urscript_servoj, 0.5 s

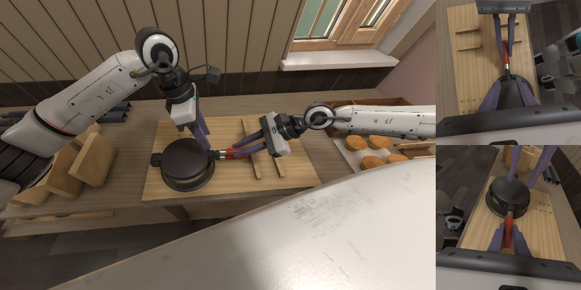R joints 65 82 -89 126 -80 32 -52, 393 -184 99, 29 65 -70, 96 -24 17, 24. L joints 76 6 -68 88 -98 96 -26, 420 -80 177, -7 -25 -97, -97 24 0, 45. Torso joints 375. Base. Head -19 54. Camera 139 -24 534, 56 -19 -81, -32 -95 0
servoj([1.1374, 1.4330, -1.5553, 2.1938, -1.3902, 0.5602, -0.9018]) # right
rq_move(208) # right
servoj([1.3294, 0.1132, -1.1876, 1.5441, -1.7117, 1.6749, -0.4478]) # left
rq_move(166) # left
set_torso([0.375])
set_base([0.000, 0.000, 0.0000])
set_head([-0.3299, 0.9431])

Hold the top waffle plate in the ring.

servoj([1.3084, 1.2953, -1.5656, 2.0086, -1.1152, 0.9056, -0.7940]) # right
rq_move(255) # right
servoj([1.3299, 0.1107, -1.1883, 1.5392, -1.7102, 1.6747, -0.4582]) # left
set_torso([0.374])
set_base([0.000, 0.000, -0.0003])
